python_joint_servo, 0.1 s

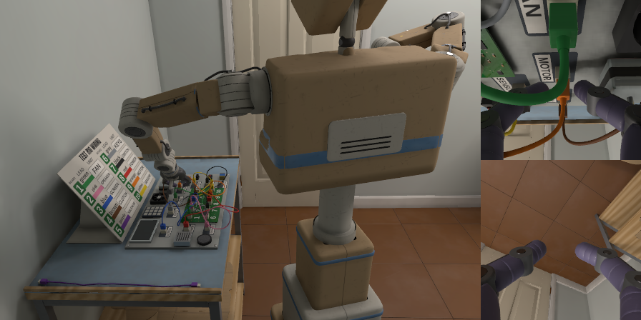R joints 112 43 -112 136 -71 -4 76, 322 -254 232, 17 4 -98, -26 97 0, 26, tips 0 -21 146, 0 21 147. L joints 65 63 -118 82 0 -7 2, 462 445 38, 60 -16 -78, 24 97 -1, 22, tips 0 20 146, 0 -19 146. Torso joints 658. Base. Camera -842 430 772, 88 -16 -45, -20 -98 -5
right.servo_j([1.949, 0.743, -1.960, 2.373, -1.247, -0.076, 1.329])
right.gripper.move(0.026)
right.move_thumb(0.000, -0.021, 0.146)
right.move_index(0.000, 0.021, 0.147)
left.servo_j([1.136, 1.101, -2.051, 1.435, -0.008, -0.126, 0.034])
left.gripper.move(0.022)
left.move_thumb(0.000, 0.020, 0.146)
left.move_index(0.000, -0.019, 0.146)
torso.move(0.658)
base.move(0.000, 0.000, 0.000)

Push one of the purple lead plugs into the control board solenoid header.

right.servo_j([1.949, 0.743, -1.960, 2.374, -1.247, -0.077, 1.330])
right.move_thumb(0.000, -0.022, 0.146)
right.move_index(0.000, 0.022, 0.147)
left.servo_j([1.182, 1.185, -2.047, 1.545, -0.049, -0.152, 0.009])
